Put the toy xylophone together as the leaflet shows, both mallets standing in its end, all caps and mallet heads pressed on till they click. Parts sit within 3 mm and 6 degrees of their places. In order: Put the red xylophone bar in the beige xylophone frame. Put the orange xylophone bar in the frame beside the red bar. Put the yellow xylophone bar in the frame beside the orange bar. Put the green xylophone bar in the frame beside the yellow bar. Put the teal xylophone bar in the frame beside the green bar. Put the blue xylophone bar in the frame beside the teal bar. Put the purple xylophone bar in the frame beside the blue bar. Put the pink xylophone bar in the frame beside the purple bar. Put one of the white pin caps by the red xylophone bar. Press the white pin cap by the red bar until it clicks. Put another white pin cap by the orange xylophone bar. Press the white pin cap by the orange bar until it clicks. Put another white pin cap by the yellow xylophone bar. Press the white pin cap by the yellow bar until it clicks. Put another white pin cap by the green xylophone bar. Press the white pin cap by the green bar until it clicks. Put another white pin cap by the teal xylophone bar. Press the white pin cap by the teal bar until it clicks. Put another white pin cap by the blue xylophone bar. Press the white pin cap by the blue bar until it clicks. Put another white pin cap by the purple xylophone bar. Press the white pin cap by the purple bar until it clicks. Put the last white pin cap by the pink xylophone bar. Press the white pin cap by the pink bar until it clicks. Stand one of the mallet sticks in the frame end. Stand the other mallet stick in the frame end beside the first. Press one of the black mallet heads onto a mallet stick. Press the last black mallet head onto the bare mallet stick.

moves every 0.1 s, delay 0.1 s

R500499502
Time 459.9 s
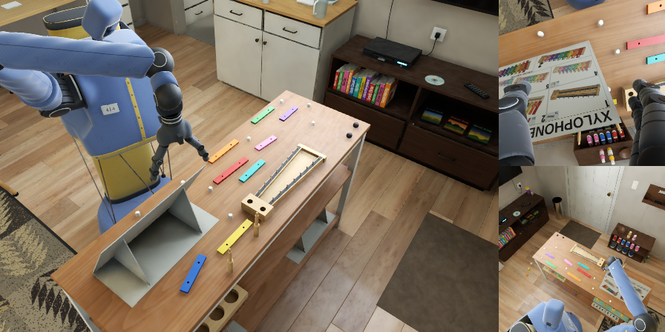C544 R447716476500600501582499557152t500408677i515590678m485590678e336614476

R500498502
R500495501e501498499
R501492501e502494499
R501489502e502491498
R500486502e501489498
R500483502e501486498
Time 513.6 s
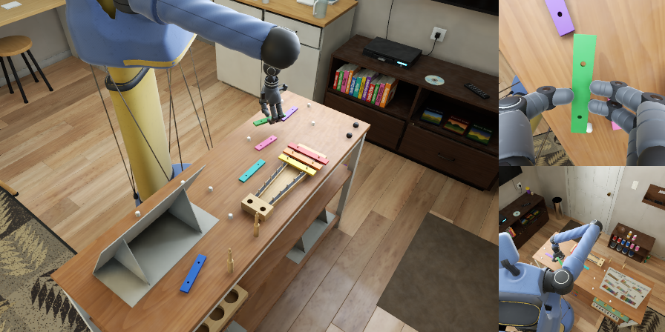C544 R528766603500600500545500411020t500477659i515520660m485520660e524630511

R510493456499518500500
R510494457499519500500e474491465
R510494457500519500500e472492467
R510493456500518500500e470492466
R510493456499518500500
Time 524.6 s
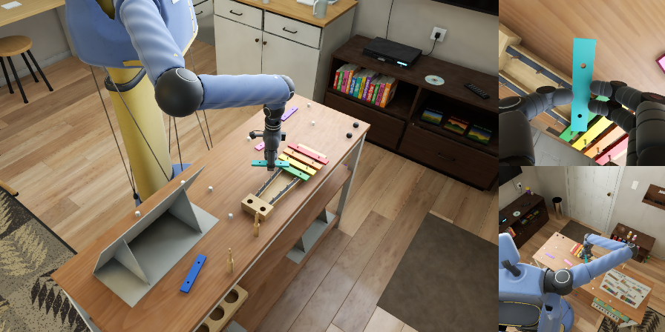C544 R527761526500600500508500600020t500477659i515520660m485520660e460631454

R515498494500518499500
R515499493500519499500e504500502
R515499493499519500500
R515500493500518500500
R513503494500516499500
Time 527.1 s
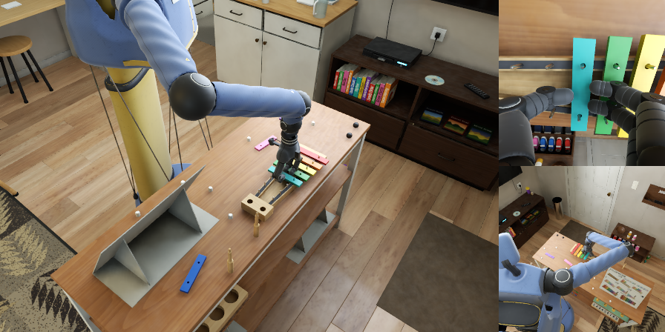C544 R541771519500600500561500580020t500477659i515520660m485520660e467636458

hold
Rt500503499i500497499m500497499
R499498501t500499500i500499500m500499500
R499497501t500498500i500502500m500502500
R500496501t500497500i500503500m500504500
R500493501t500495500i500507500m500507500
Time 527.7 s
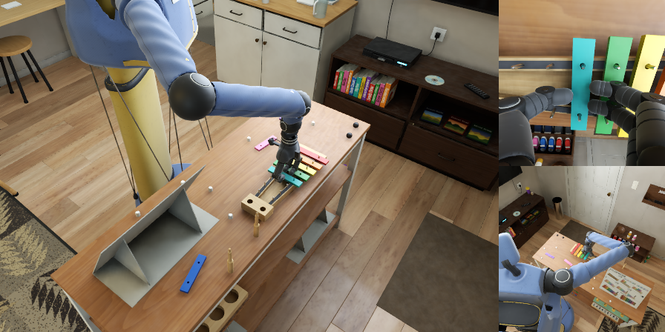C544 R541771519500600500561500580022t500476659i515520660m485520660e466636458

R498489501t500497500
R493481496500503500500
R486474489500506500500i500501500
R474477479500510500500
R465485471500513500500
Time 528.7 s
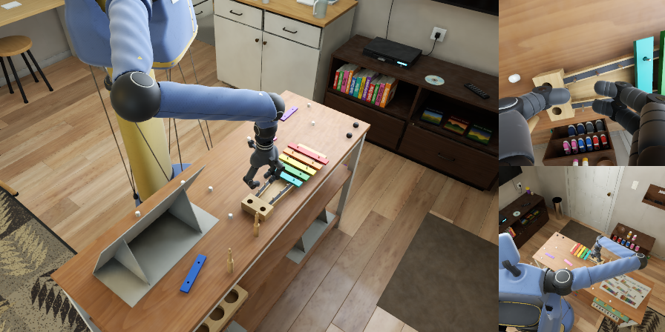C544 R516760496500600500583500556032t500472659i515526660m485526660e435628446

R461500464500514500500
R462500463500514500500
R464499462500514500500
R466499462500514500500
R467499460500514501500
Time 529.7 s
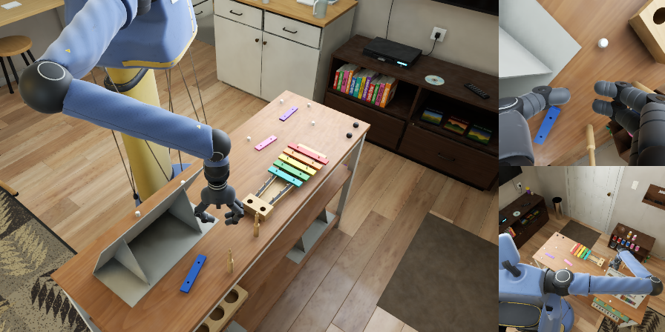C544 R479761451500600500600500505032t500472659i515526660m485526660e387620443

R474499454499514500500
R475500455499514500500
R475501455499514500500e488499502
R476506457499514500500e493502502
R477512460499513500500e500503501
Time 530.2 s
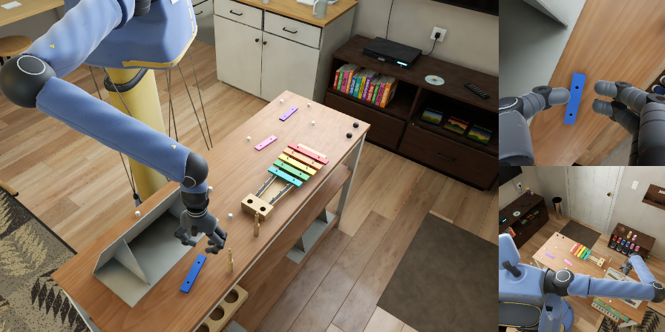C544 R466763425500600500598500479032t500472659i515526660m485526660e377617444

R485516473499509500500e507503500
R492516486499506500500
R497509496
hold
R499498502
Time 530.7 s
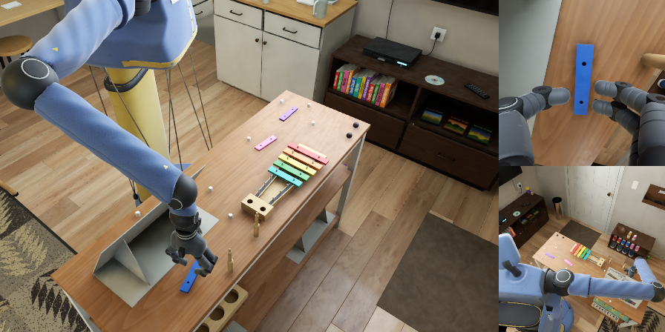C544 R460770415500600500594500466032t500472659i515526660m485526660e377618444

hold
R500500501
R501506501
R502512500
R501516500
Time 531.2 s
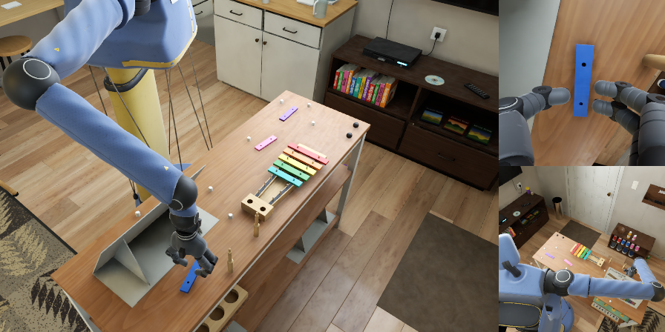C544 R460772415500600500594500466032t500472659i515526660m485526660e378619444

R500516500
R499512501
R500507502
hold
R499499501
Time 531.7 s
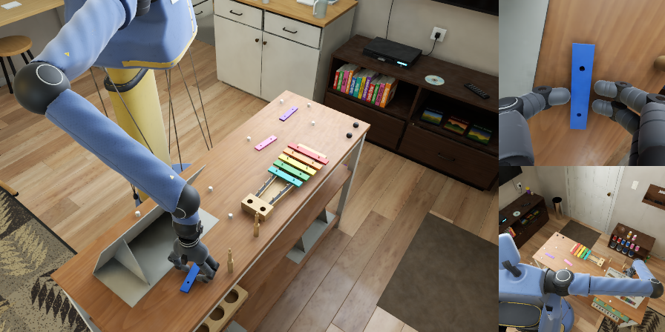C544 R461780414500600500594500467032t500472659i515526660m485526660e384621443

hold
hold
Rt500505500i500495500m500495500
Rt500506500
Ri500495500m500495500
Rt500498500i500495500m500495500
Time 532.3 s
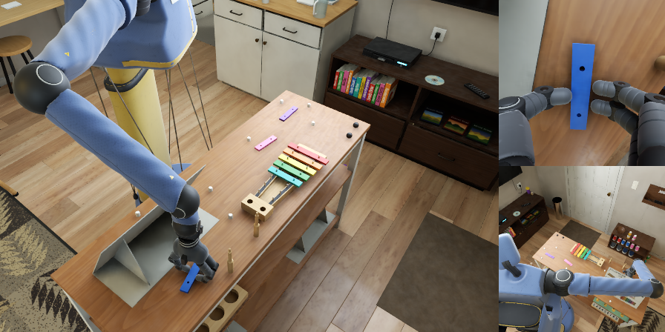C544 R461780414500600500594500466025t500476659i515523660m485523660e384621443

Ri500499500m500495500
Rt500499499m500499499
Rt500503499i500499499m500499499
Rt500505499i500497499m500499499
Rt500504499i500497499m500498499
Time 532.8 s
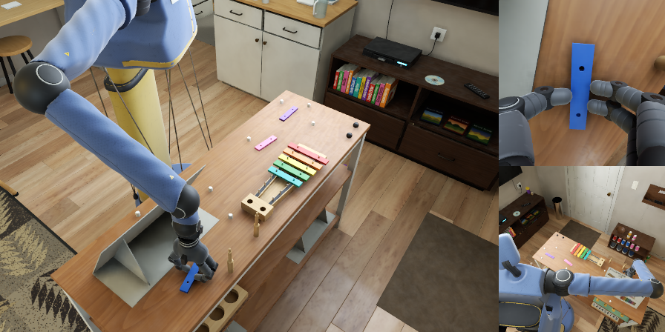C544 R461780414500600500594500466022t500475658i515520660m485519660e384621443

R500495501i500497499
R500490502t500504498m500497499
R503480508500498500500t500505498i500497499m500496499
R507472517500494500500i500496499
R514474531500489500500
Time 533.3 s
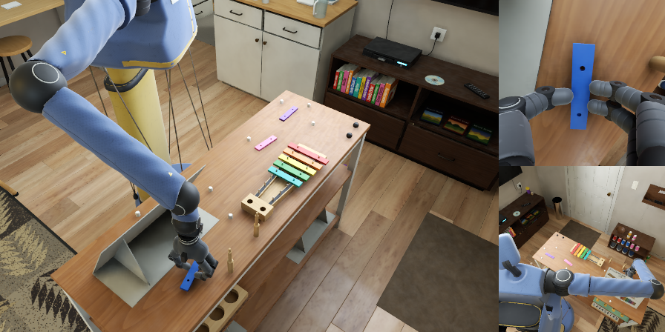C544 R462776415500600500595500468020t500476659i515519660m485519660e381620444

R519480542500486500500t500506497i500495498m500494498
R522487547500485500500
R523491548501485501500
R524493548501485501500
R524493548501484500500
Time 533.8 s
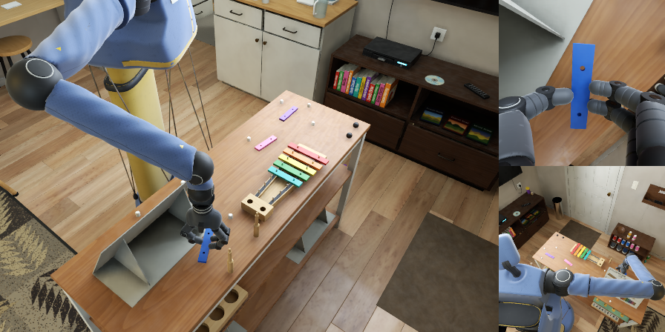C544 R472766437500600499600500492020t500476659i515519660m485519661e382619444

R525493547501484500500
R526492546500485500500
R529493545500485500500e533507496
R530493544501485500500e537505498
R534492545501484500500
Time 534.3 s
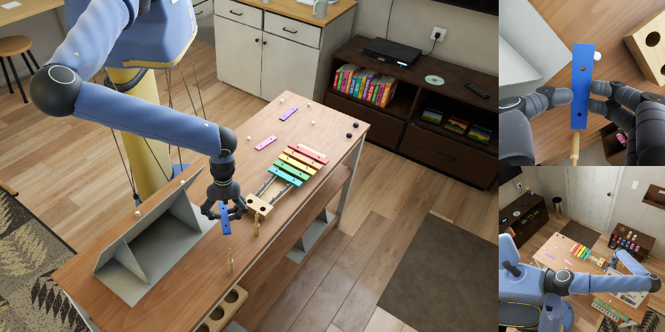C544 R486763461500600499598500521020t500476659i515519660m485519661e394622442

R535492544500484500500
R535493540500485501500
R536492538500485500500
R538493538500485500500
R539493536500485500500e549505507
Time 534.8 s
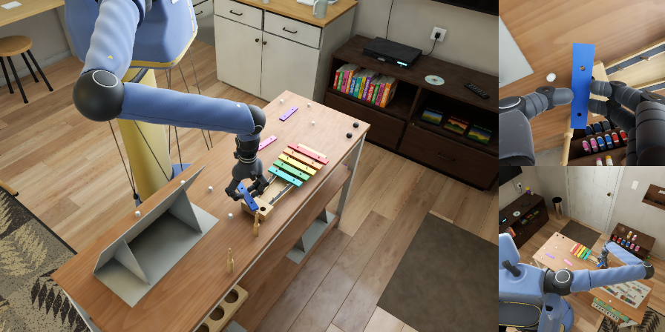C544 R505760484500600500587500549020t500476659i515519660m485519661e418626443

R540493535500485500500e550502509
R540494536500484500500
R538500535500485500500
R536505533500486500500
R525511523500489500500
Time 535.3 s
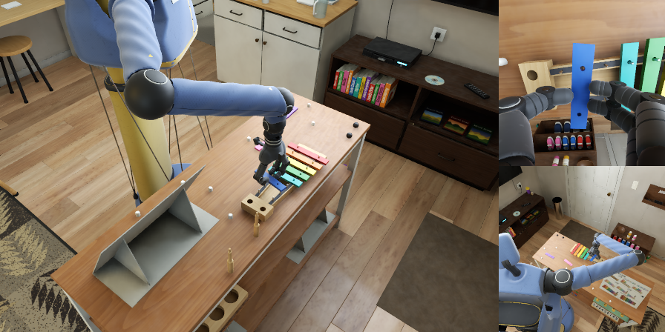C544 R527758504500600500569500572020t500476659i515519660m485519661e446629449

R513514514500493499500
R504509505
hold
hold
R499498502500500500500
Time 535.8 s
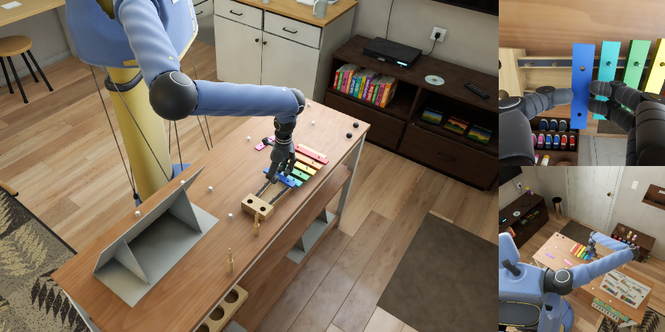C544 R535764510500600500561500580020t500476659i515519660m485519661e456632453

hold
R500500501500499500500
R499502501
R498503501
R499504501
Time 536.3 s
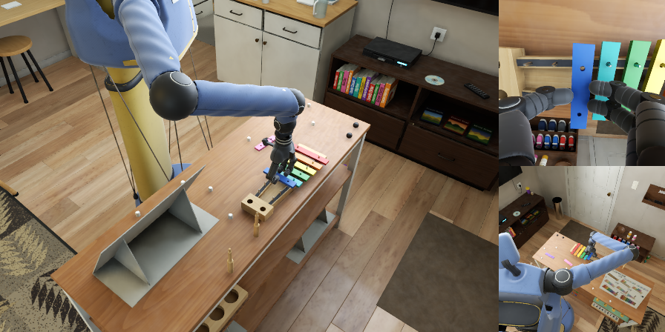C544 R535765511500600500560500580020t500476659i515519660m485519661e456633453

R500506501e503500501
R499507501e504502502
R499508501
R499509501
R499506501
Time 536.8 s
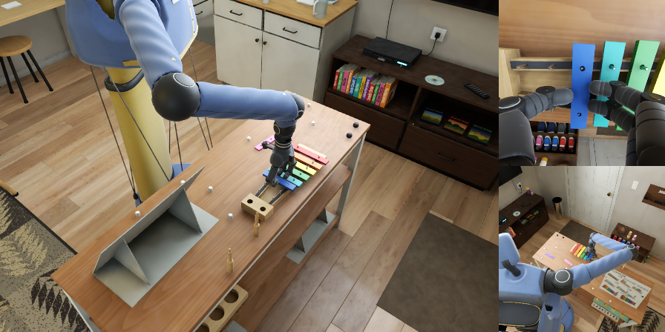C544 R534769511500600500560500580020t500476659i515519660m485519661e457634453

R499504501
hold
hold
hold
Rt500504498i500498499m500497498
R499498501t500501500i500499500m500499500
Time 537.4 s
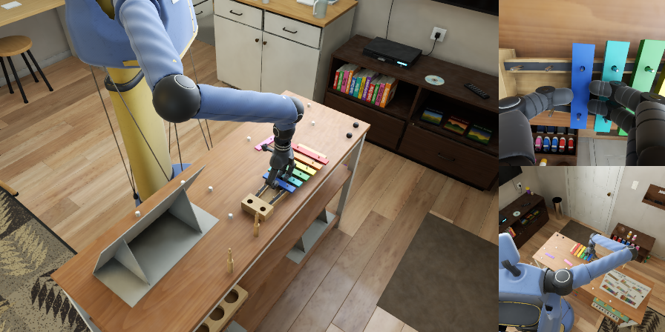C544 R534771511500600500560500580020t500476659i515519660m485519660e458635454

Rt500498500i500502500m500502500
R500496501t500497500i500503500m500503500
R500493501t500495500i500505500m500505500
R499489503500499500500i500506500m500506500
R500480510500496500500t500499500
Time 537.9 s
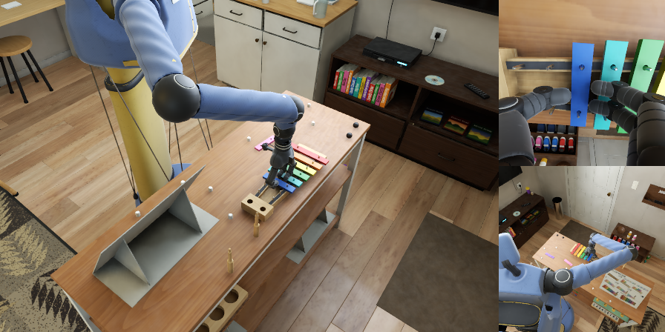C544 R535770511500600500560500580028t500472659i515522660m485522660e457635454

R502473521500491500500
R505477536500486500500e522493509
R506486549500483501500e534496515
R508493555500481501500
R508498555500481500500
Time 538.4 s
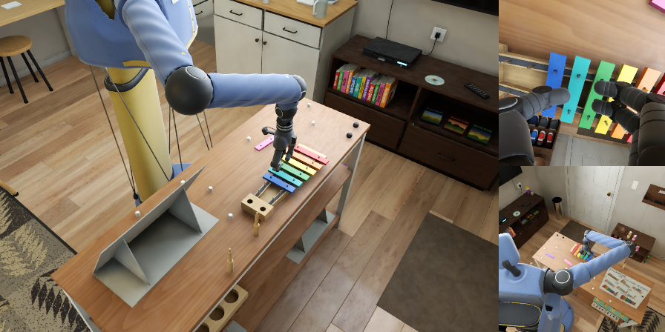C544 R537760528500600500540500592031t500472659i515526660m485526660e466631457

R507500554500481500500
R507500554500481500500e540505526
R507500556500481500500
R507499555500481500500
R507500556500481500500
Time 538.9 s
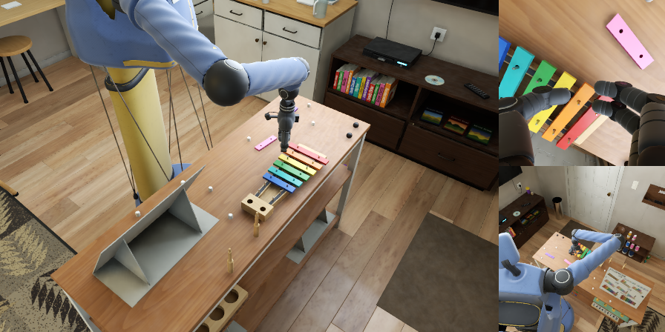C544 R541761558500600500504500600031t500472659i515526660m485526660e488634471

R508500555500481500500e539506536
R508500555500481500500e538503537
R507500555500481500500e536504539
R506500554500482500500e533505539
R507500554501482500500e535493543
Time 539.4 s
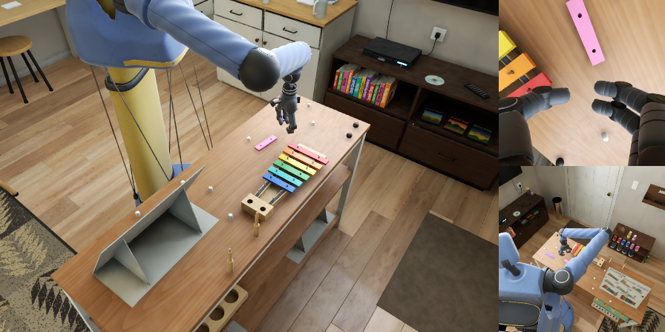C544 R545762588500600499468501595031t500472659i515526660m485526660e510637492

R507500555501481500500e537485549
R508499554500481500500e532491547
R507500555500481500500e527501547
R507502554500481500500e523505545
R507506553500481500500e521507547
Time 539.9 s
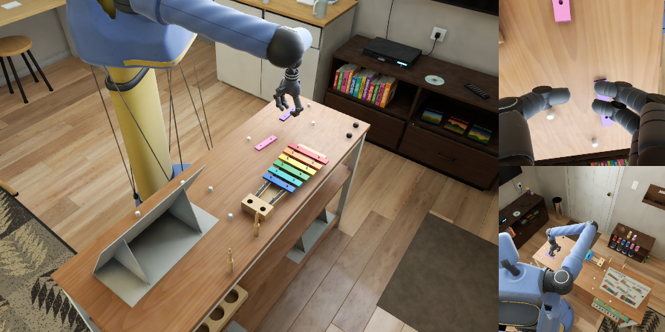C544 R549762617500600500436500577031t500472659i515526660m485526660e528633519

R506512548500483500500e517510544
R504516535500487499500e510512531
R502517519501491499500e504512518
R500511508
hold
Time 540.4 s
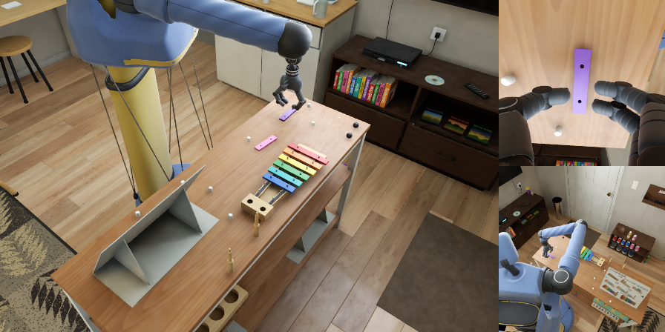C544 R552770636500600500419500559031t500472659i515526660m485526660e536638540

hold
hold
R500511501
R501523501
R500523501
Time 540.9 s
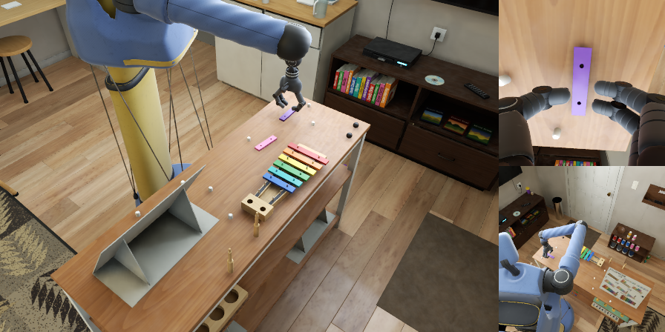C544 R552774636500600500419500559031t500472659i515526660m485526660e536640540

R500515501
R500507501
hold
hold
hold
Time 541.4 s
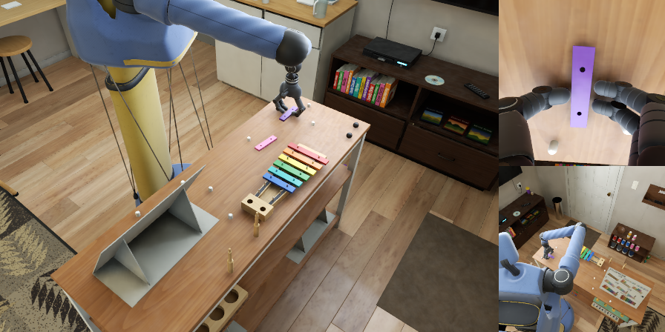C544 R552780636500600500419500559031t500472659i515526660m485526660e535645542

Rt500507500i500495500m500495500
R499499501
Ri500495500m500494500
R499499501499501500500t500499499i500498499m500498499
Rt500500498
R499499501500500500500t500502497i500498498m500498498
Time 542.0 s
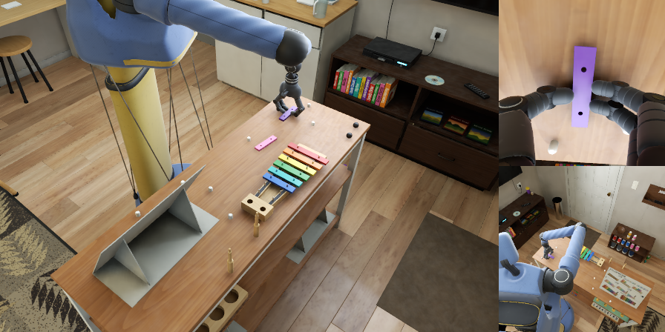C544 R552780636500600500419500559023t500477660i515522661m485522661e535645542

Ri500499499
R499496501i500498500
R499491500t500502500m500498500
R498480493500497500500t500503500i500498500
R496472484500493500500i500497499m500497499e499476483
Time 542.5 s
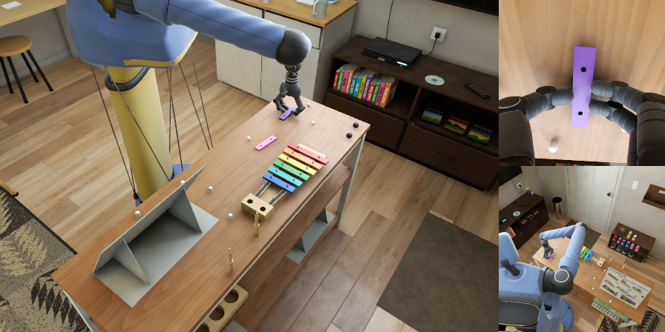C544 R552778636500600500419500559021t500477658i515521660m485521659e535644541

R494473469500488500500t500504499i500496499m500496499
R491480456500484500500t500505498
R489486449500483501500i500496498m500495498
R489490447499483501500t500506497i500495498m500495498
R489493448499483501500e479483457
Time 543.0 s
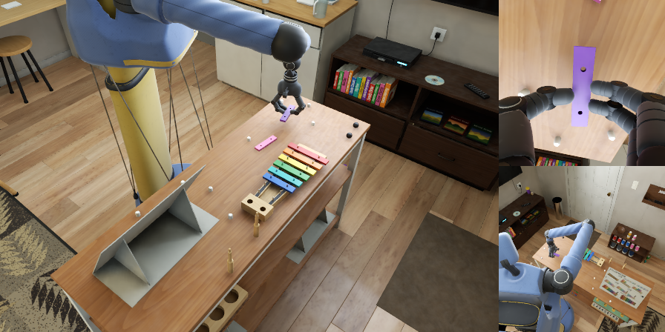C544 R549767617501600500408500539020t500478659i515520660m485520660e530632523

R490493449500483501500e477481458
R490493448499483501500
R489493448499483500500
R488494448500483500500
R489493448500483501500e467486459
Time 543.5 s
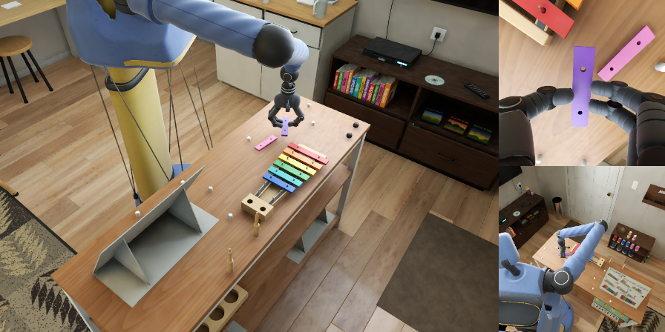C544 R543764588501600500400501506020t500478659i515520660m485520660e517623499

R489493448499483501500e468484463
R490493448499483501500e466487464
R490493448500483501500
R489494449500484501500
R489493449499484500500
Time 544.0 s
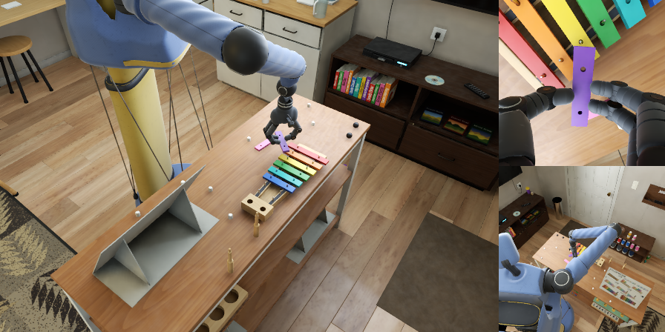C544 R538761558500600500404500474020t500478659i515520660m485520660e498615477

R488493449499483500500e451507464
R488493448500482500500
R489494448500483500500
R490494448499483500500e454504475
R489495448499483501500e455504478
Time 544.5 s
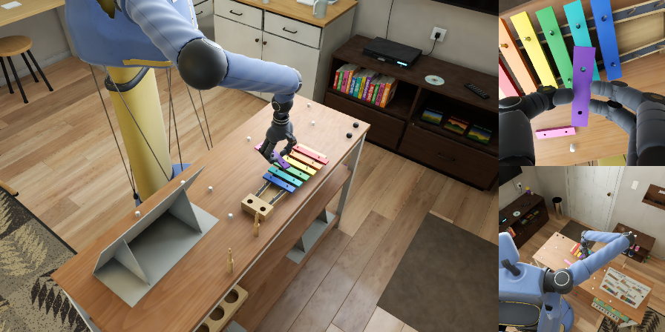C544 R533758529500600501417501444020t500478659i515520660m485520660e472614459

R489501449499483501500
R491505453499484500500
R493513467500488500500
R495516483500493500500e485518495
R498510494499497500500e492515497
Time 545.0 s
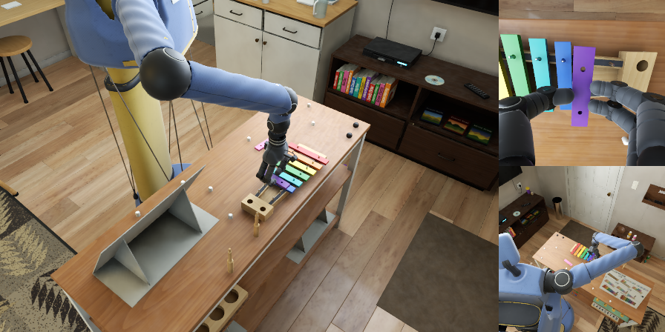C544 R528760503500600501437500422020t500478659i515520660m485520660e453616451

Re498504499
hold
R499498502
hold
hold
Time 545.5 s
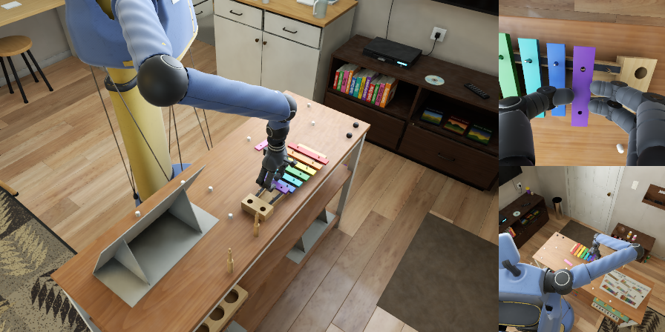C544 R528763501500600500439500421020t500478659i515520660m485520660e452620450

R498500502500499500500
R497502503
R498504502
R499505501
R499507501
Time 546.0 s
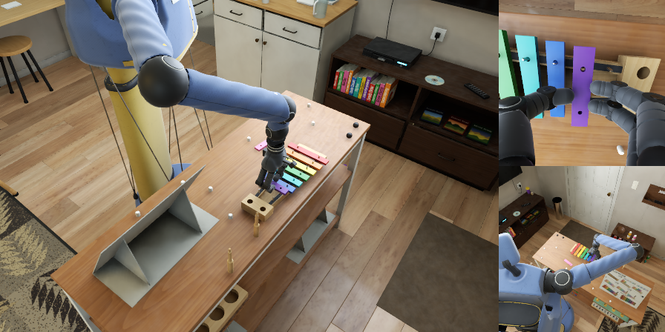C544 R527765501500600500440500420020t500478659i515520660m485520660e452621450

R499508501
R499509501500500499500
R500508502
R499506501
R499504501
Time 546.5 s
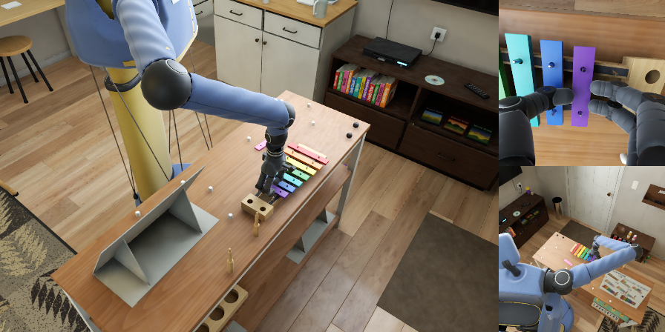C544 R527771502500600500440500420020t500478659i515520660m485520660e453623451

hold
hold
Rt500504499i500496498m500496499
R499498501t500501499i500499499m500499499
Rt500499500i500501500m500501500
R500497501t500498500i500503500m500503500
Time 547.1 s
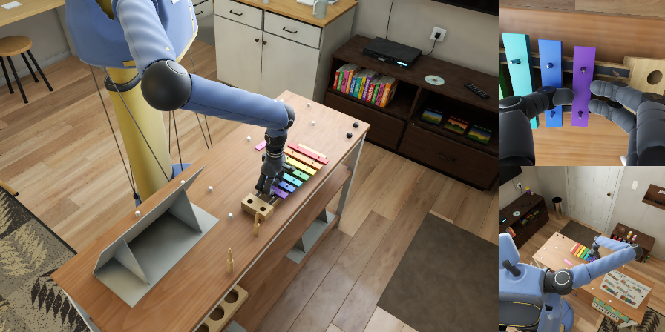C544 R527771501500600500440500420020t500478659i515520660m485520660e453624451

R500493501t500496500i500504500m500504500
R499489503500499500500t500495500i500505500m500505500
R498483509500495500500
R498478517500490500500
R499481527500486500500e511492504
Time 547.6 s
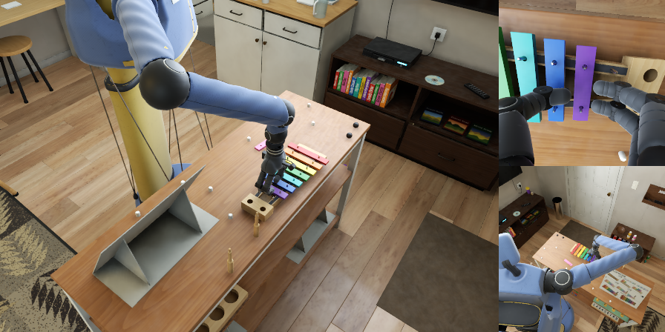C544 R527767503500600500443500418030t500473659i515526660m485526660e452622450

R499489534499483501500e520495507
R498495536499482501500e523499509
R498497537500481501500e522501509
R498499536501481500500e521501510
R498499536500482500500
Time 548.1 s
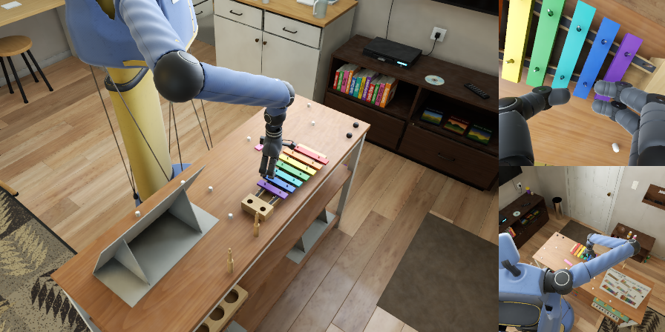C544 R526762520500600499471499404032t500472659i515526660m485526660e462620454

R497500537500482500500
R497501537500482500500
R498500537500482500500
R498500537500481500500
R498500537501481501500e527501517
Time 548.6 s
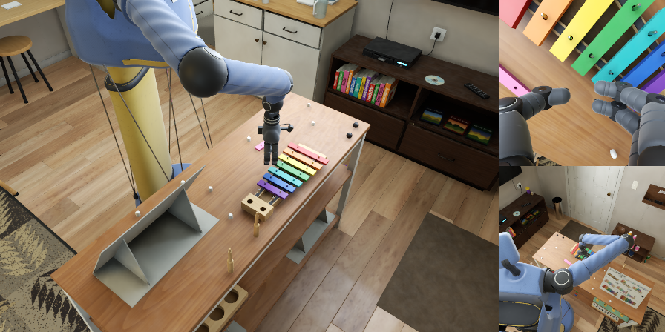C544 R525763539500600499506499400032t500472659i515526660m485526660e476621462

R498500537501482501500
R498500537500482500500
R498500537500482500500
R498501536500482500500
R498503536500481500500e526504521
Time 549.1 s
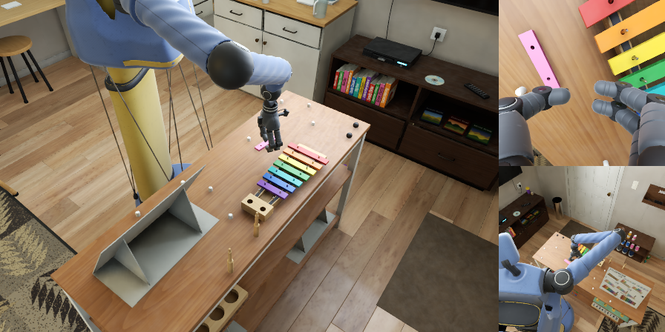C544 R524764559500600500541500409032t500472659i515526660m485526660e492622473

R497505536500481500500e527504524
R498508535500482500500
R498511527501486500500
R498513518501490500500
R499508509500495500500
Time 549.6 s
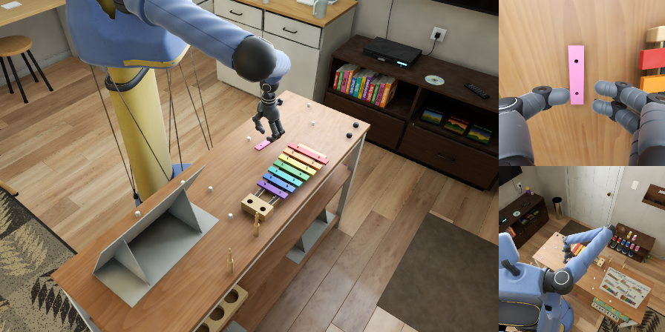C544 R523768577500600500568500427032t500472659i515526660m485526660e507626487

R499502503
hold
hold
R499511500
R500522500
